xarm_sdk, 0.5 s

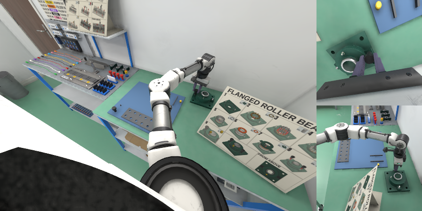R 886 37 921, 0 0 -100, 22 98 0, 26. Base. Head 26 50. Camera 239 34 1440, 58 28 -77, 44 -90 0
arm.set_servo_cartesian([885.6, 36.7, 920.6, 179.9, -0.1, 167.5])
arm.set_gripper_position(198)
base.move(0.0, 0.0, 0.0)
head.move(25.8, 49.9)

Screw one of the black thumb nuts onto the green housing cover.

arm.set_servo_cartesian([885.5, 36.4, 919.6, 180.0, 0.0, 167.5])
arm.set_gripper_position(314)
base.move(-0.2, 0.1, 0.0)
head.move(25.7, 49.9)
